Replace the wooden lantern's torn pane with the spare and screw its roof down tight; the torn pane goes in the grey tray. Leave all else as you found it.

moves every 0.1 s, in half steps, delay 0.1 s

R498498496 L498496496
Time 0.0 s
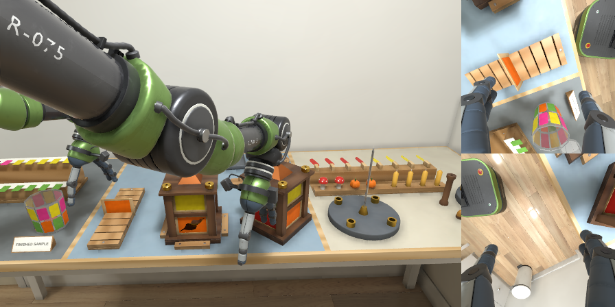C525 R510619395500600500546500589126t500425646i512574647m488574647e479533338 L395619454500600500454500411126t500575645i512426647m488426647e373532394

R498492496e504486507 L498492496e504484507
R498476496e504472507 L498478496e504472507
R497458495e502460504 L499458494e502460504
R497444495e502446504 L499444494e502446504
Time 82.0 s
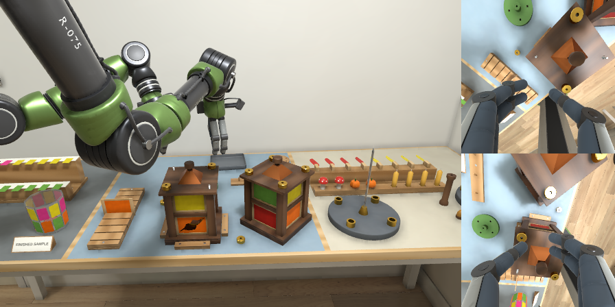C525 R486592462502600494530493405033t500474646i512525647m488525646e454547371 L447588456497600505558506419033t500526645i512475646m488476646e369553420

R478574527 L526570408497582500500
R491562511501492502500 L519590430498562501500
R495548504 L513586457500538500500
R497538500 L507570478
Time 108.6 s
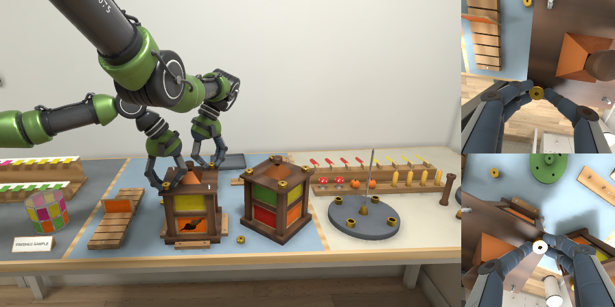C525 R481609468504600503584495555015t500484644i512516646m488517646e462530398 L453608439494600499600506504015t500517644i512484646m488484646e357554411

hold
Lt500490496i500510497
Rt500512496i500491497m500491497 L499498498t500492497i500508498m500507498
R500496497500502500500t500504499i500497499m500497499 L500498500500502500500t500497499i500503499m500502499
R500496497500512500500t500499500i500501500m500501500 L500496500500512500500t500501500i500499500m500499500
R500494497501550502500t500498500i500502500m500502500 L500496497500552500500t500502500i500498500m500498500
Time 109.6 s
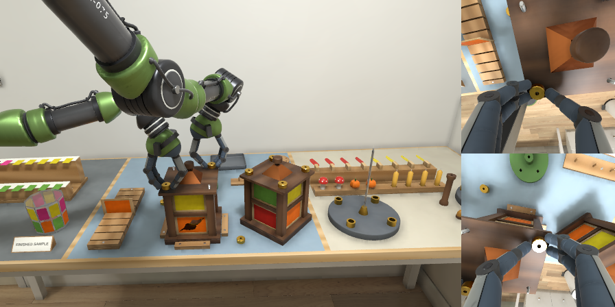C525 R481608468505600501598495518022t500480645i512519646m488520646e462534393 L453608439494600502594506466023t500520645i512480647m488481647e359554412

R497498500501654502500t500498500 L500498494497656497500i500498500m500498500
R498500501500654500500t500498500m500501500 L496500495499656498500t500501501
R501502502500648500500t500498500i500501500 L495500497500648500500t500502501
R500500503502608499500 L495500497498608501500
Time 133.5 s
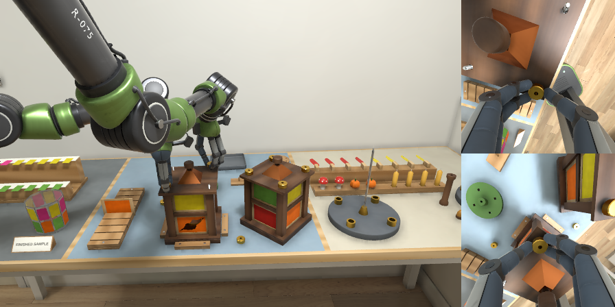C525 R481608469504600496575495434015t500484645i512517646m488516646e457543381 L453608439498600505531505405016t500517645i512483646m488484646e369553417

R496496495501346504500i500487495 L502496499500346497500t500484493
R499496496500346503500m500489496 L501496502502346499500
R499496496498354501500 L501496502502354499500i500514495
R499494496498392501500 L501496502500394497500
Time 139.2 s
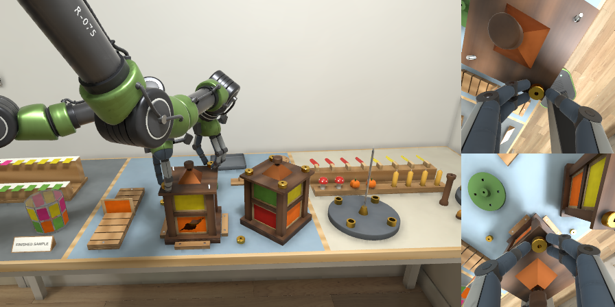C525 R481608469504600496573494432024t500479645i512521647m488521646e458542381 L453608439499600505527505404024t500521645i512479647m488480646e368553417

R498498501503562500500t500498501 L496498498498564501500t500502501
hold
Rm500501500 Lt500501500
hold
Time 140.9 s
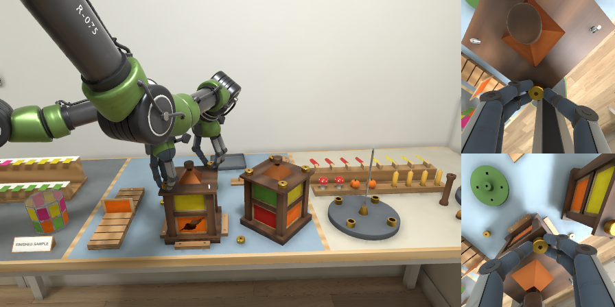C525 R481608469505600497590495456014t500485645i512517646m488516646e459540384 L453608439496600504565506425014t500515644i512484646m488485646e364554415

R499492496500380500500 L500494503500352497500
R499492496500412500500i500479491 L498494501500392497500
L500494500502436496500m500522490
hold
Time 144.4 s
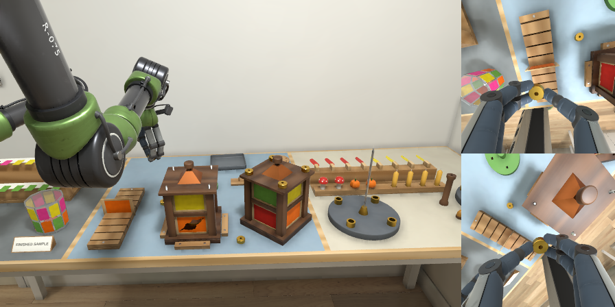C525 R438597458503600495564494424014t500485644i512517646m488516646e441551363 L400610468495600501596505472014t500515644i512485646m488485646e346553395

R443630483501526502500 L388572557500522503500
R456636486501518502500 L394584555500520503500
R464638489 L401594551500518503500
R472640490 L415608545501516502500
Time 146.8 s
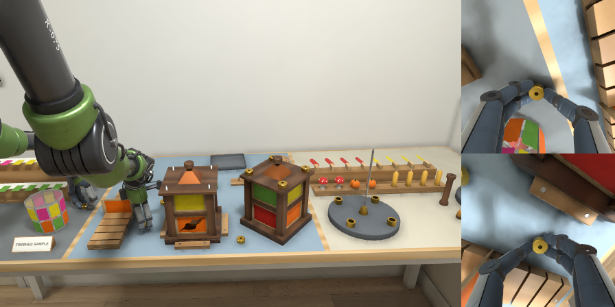C525 R426652455503600496554495416014t500485645i512517646m488516645e437549369 L370652484494600502589506454014t500515644i512485646m488485646e355554415

R502498499500498500500t500513495i500488496m500489496 Lt500481491i500517493m500517493
Rt500504499i500496499m500496499 Lt500493497i500506498m500506498
Rt500499500i500501500m500501500 L502496499500498500500t500501500i500499500m500499500
R499496498t500498500i500502500m500502500 Lt500502500i500498500m500498500
Rt500497500i500503500m500503500 Lt500503500i500497500m500497500
R499492498t500496500i500504500m500504500 L500492497
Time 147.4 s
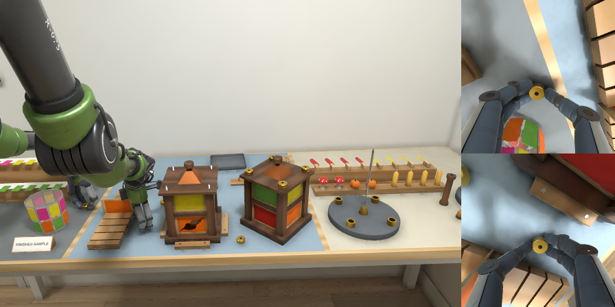C525 R426652455503600496555495416019t500483645i512519647m488518646e437549369 L370652484494600502589506455018t500518644i512482646m488483647e355554415

R500474497t500487500i500512500m500512500 L500474497i500498500m500498500
R502448496t500487500m500512500 L499450496m500497500
R505412496t500490500 L500410497t500502501i500498500
R510382496 L500380497500502500500m500498500
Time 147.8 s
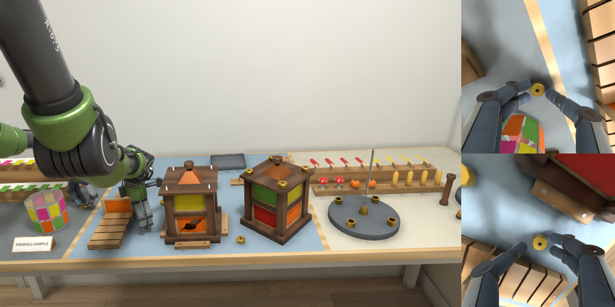C525 R426649455503600496555495416039t500472645i512528647m488528646e438550367 L370649484494600502589506455023t500520644i512480646m488480647e355554413

R517362496 L504368502503506500500t500502501
R526354496500498500500i500501500 L511374509508516501500m500499500
R539352496 L526394527523542502500t500501500
R550354496 L546414547538568504500
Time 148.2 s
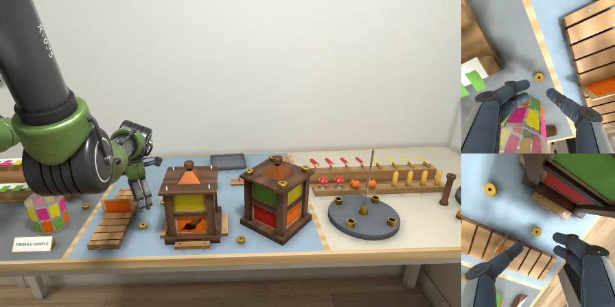C525 R428629455503600496555495417047t500467645i512531647m488532646e438552358 L371630485495600504588507452026t500522645i512479646m488479647e354554407

R564360497498496501500 L568432557549592505500t500501500
R577368497 L587442557555604505500
R592378497498494501500 L600446548554610504500
R604390495499494498500 L608448536551614504500
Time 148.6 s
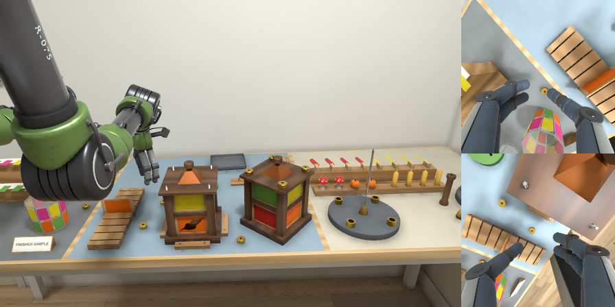C525 R437607455502600496556496417047t500467645i512532647m488532646e440553356 L379618494499596528560523424027t500523645i512479646m488478647e354554406

R619410494499492498500 L615450522549616505500
R625432495499492498500 L620454507546618505500
R615470495499492498500 L623454492543620507500
R594504495 L624458478542622509500
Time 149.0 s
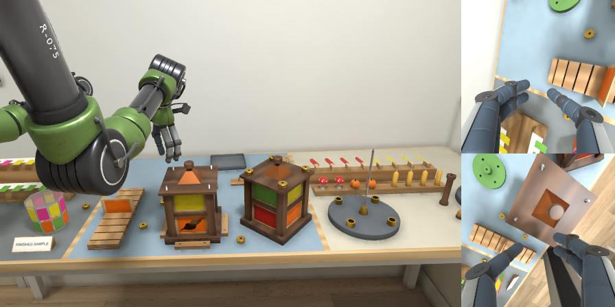C525 R457591455503600496560495420047t500467645i512532647m488532646e445551361 L400609499525584548499550413027t500523645i512479646m488478647e353554408

R560530496500496500500 L622460460539624511500
R531540497 L617464446537628513500
R510532496 L608468430534628515500
L601470421534630518500
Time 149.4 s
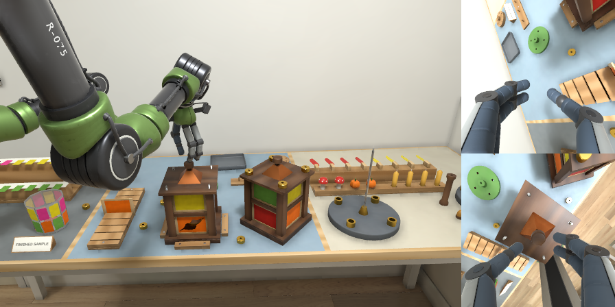C525 R467594454503600496562495421047t500467645i512532647m488532646e447551362 L418604495548577542451563440027t500523645i512479646m488478647e354554409

L588476413532630522500
L576480408531628523500
L561484405529626528500
L548486408529622530500
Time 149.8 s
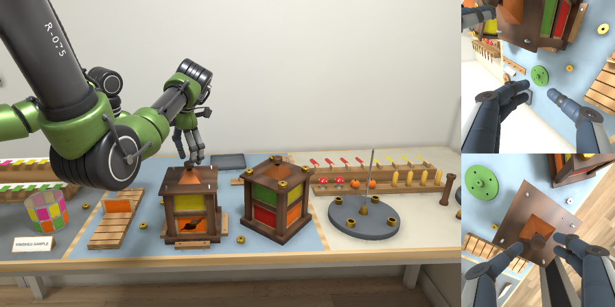C525 R467597454503600496562495421047t500467645i512532647m488532646e447551362 L433600482560578516421561499027t500523645i512479646m488478647e354554410

L533488410527620535500
L522490415527618537500
L511488421527616540500
L502486429528614542500
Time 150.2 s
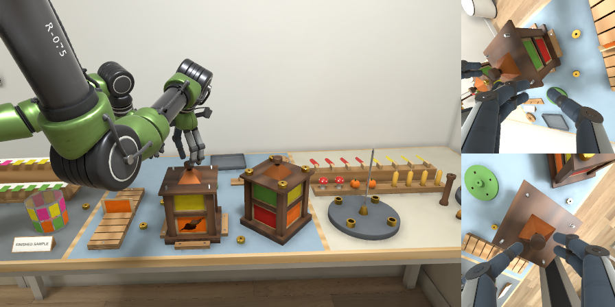C525 R467597454503600496562495421047t500467645i512532647m488532646e447551362 L440598467548588492431543558027t500523645i512479646m488478647e356554411

L496482440528612545500
L491480450529606546500
L491480463524588540500
L491482474520566533500
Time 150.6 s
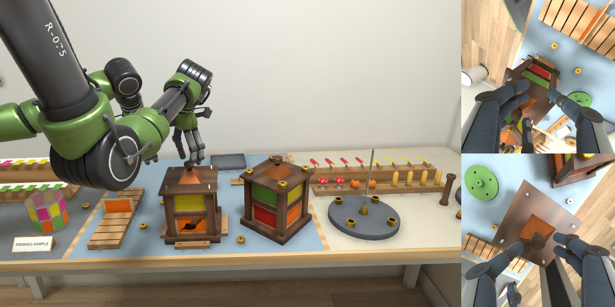C525 R467597454503600496562495421047t500467645i512532647m488532646e447551362 L439596457518597486472519594027t500523645i512479646m488478647e357554411

L494488484513540521500
L495494491
L496498495503508503500
hold
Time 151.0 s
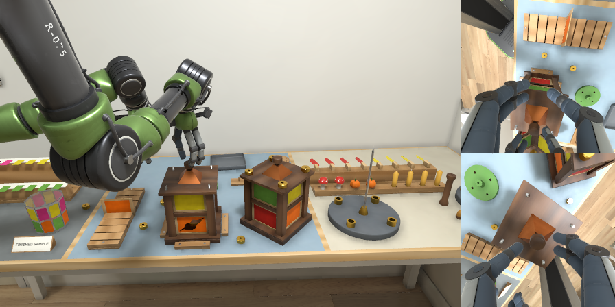C525 R467597454503600496562495421047t500467645i512532647m488532646e447551362 L438594454500600492499508600027t500523645i512479646m488478647e358554412

hold
L499498498
R499500498t500504500i500496500m500497500
R497510500t500511500i500488500m500489500
R496520501t500511500i500488500
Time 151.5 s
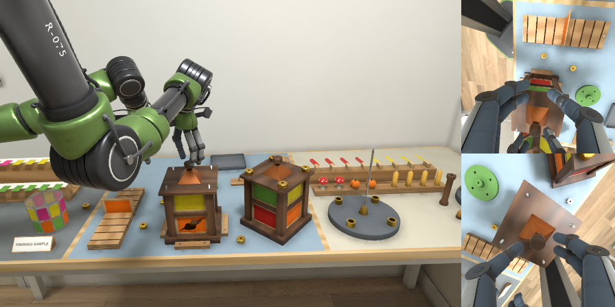C525 R467597454503600496562495421046t500468645i512531647m488531646e447551362 L438594454500600492500508600027t500523645i512479646m488478647e358554411

R496522501t500511500i500488500m500489500
R497518500t500504501i500495500m500490501
Rt500504501i500495500m500496501
Rt500501500i500499500m500501500
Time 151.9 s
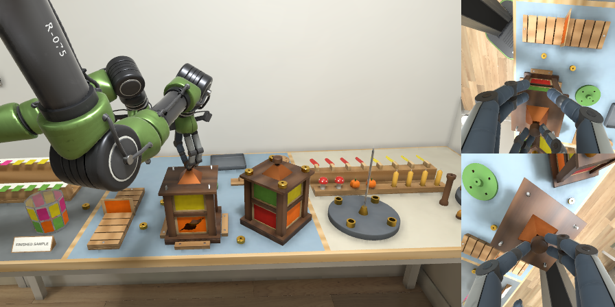C525 R467600455503600496562495421021t500480646i512518647m488519647e447551362 L438594454500600492500508600027t500523645i512479646m488478647e358554411

Rt500511495i500492497m500494497
Rt500520491i500485494m500486494
Rt500519491i500485494m500485494
Rt500517493
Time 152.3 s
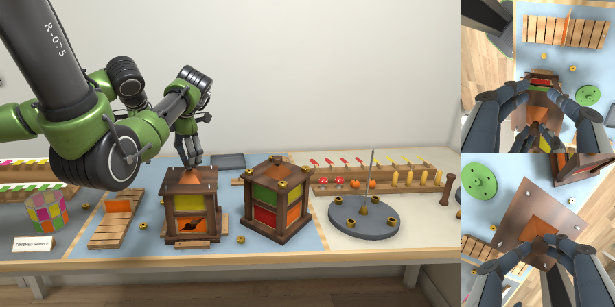C525 R467600455503600496562495421017t500483644i512516646m488518646e447551362 L438594454500600492500508600027t500523645i512479646m488478647e358554411

Rm500486495
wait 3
R499496498
R499492498
R499474498
R500452497 L502500496
R516430491 L518502487
R538414486 L538504477
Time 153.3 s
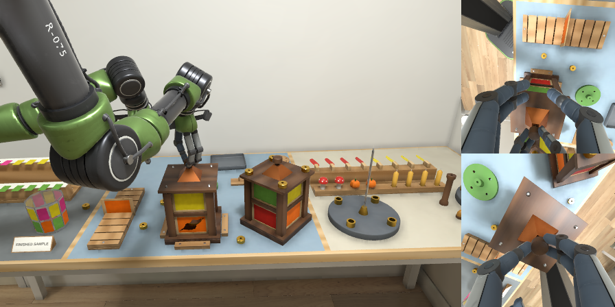C525 R467598455503600496562495421017t500483644i512517646m488518646e447551362 L438594454500600492500508600027t500523645i512479646m488478647e358554411

R568412475t500519492i500484494m500484494 L569508461
R596416467t500521490i500482493m500482493 L594514450
R616424460t500523489i500480492m500480492 L611524441
R626432457 L612534440
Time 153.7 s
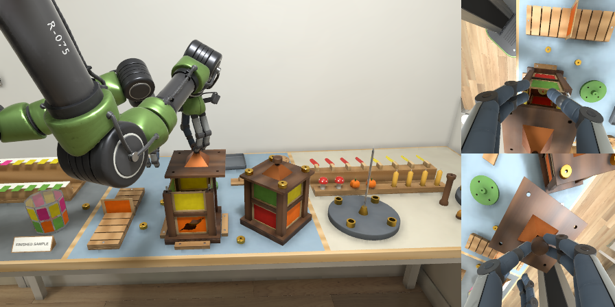C525 R475585452503600496562495421016t500483644i512516646m488518646e450550364 L446595449500600492500508600027t500523645i512479646m488478647e365554413

R631436455499500498500 L596548446
R629442454 L572556458
R629446454 L543556473
R625450455 L519550486
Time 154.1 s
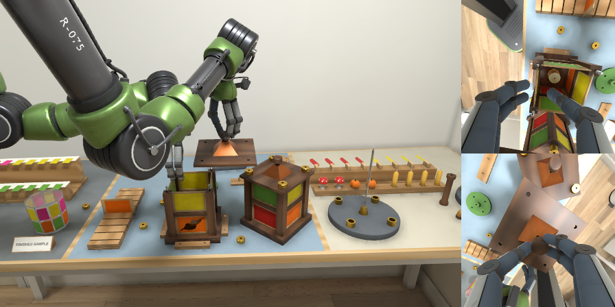C525 R496575445503600496562495421016t500483644i512516646m488517646e458548367 L463602441499600493500507600027t500523645i512479646m488478647e377551414

R608458462 L503534495
R584466469
R552478481
hold
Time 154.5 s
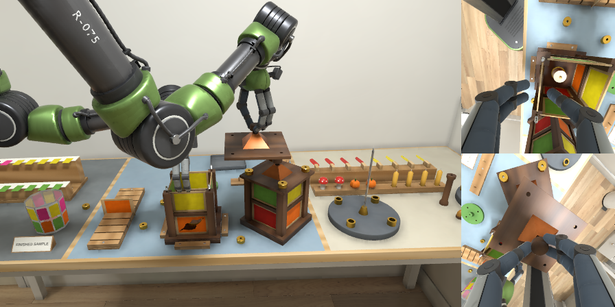C525 R514568439503600496562495421016t500483644i512516646m488517646e468544370 L465609439500600492500508600027t500523645i512479646m488478647e380551414

hold
hold
L497498500
hold
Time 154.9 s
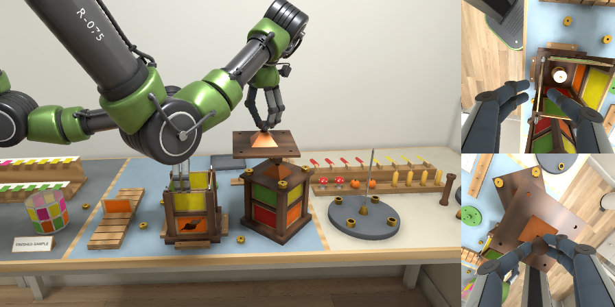C525 R518567438503600496562495421016t500483644i512516646m488517646e470543370 L465609439500600492500508600027t500523645i512479646m488478647e379551414

hold
hold
hold
R494496500 L496498501
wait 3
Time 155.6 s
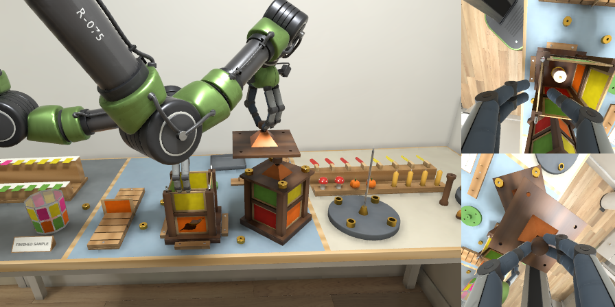C525 R518567438503600496562495421016t500483644i512516646m488517646e470543370 L465609439500600492500508600027t500523645i512479646m488478647e379551414

R497498500
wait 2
L497510500t500496500i500504500m500505500
L496520501
L496528501t500496500i500504500m500505500
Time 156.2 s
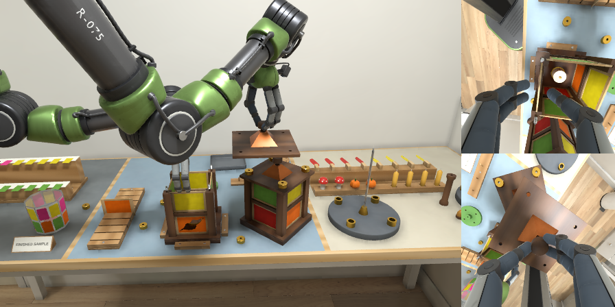C525 R518567438503600496562495421016t500483644i512516646m488517646e470543370 L465609439500600492500508600026t500522645i512479646m488479647e379551414

L496528501t500496500i500504500m500505500
L497524500t500496500i500504500m500505500
L497516500t500496500i500504500m500505500
L497508500t500496500i500504500m500505500
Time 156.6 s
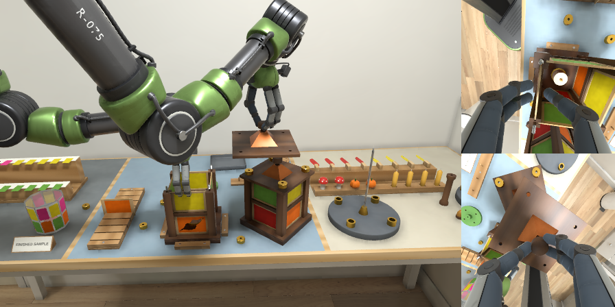C525 R518567438503600496562495421016t500483644i512516646m488517646e470543370 L465614440500600492500508600015t500517645i512484646m488485647e379551414

Rm500479491 Lt500496500i500504500m500505500
Lt500496500i500504500m500505500
Lt500496500i500504500m500505500
Lt500496500i500504500m500505500
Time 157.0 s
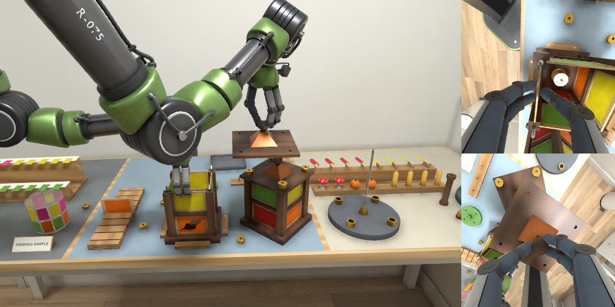C525 R518567438503600496562495421016t500483644i512516646m488517646e470543370 L465615440500600492500508600004t500511645i512489646m488491647e379551414

Lt500496500i500504500m500501499
L499496498t500501500i500504500m500500499
L497492500t500498499i500501499m500504498
L499472498t500494497i500503498m500508497
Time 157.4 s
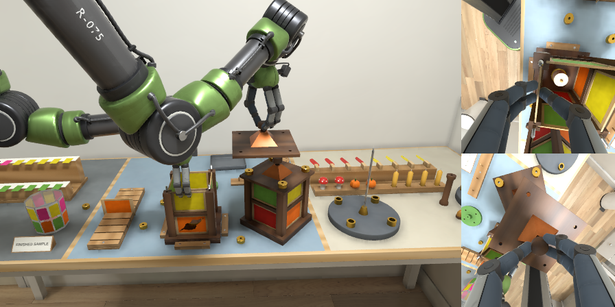C525 R518567438503600496562495421016t500483644i512516646m488517646e470543370 L465615440500600492500508600001t500510646i512492647m488492647e379551414

L497452500t500489495i500506497m500510497
L497432500t500489495i500507497
L496420498m500509496
L496412498
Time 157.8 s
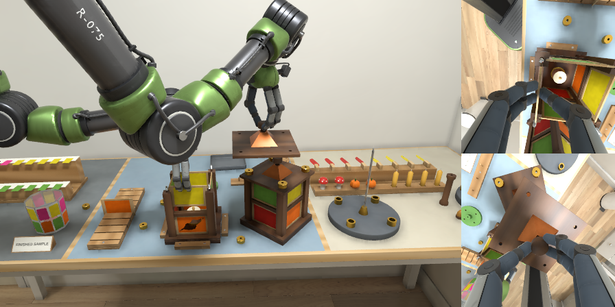C525 R518567438503600496562495421016t500483644i512516646m488517646e470543370 L465609440500600492500508600000t500509645i512493646m488494647e379551414

L496408498
L494408500
L487414501
L457430503
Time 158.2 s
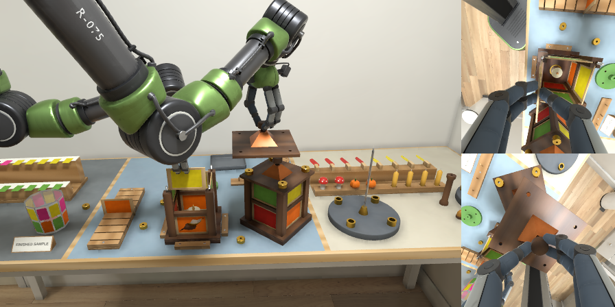C525 R518567438503600496562495421016t500483644i512516646m488517646e470543370 L465595440500600493500507600000t500509645i512493646m488494647e380551414

L422450504
L386476506499500498500
L366496508
L356514508500500497500
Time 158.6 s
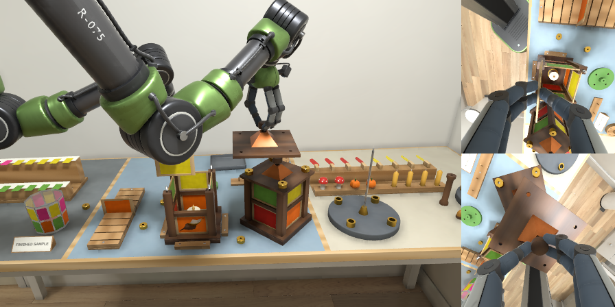C525 R518567438503600496562495421016t500483644i512516646m488517646e470543370 L456586440500600492500508600000t500509645i512493646m488494646e373552413

L353528508
L355542507
L361552507502500499500
L365562506
